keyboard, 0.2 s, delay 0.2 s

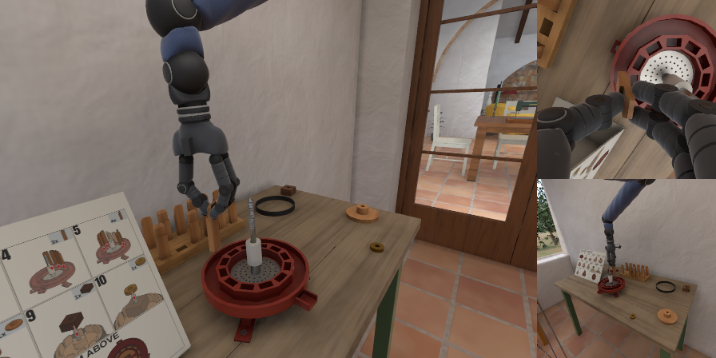R -132 218 493, 5 100 0, 97 -5 -25, 3, tips 0 -13 177, 15 14 178, -15 12 178. Base. Camera 418, -1 31 95, 100 5 0

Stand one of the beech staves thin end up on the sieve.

> d2 f2 s1 x3
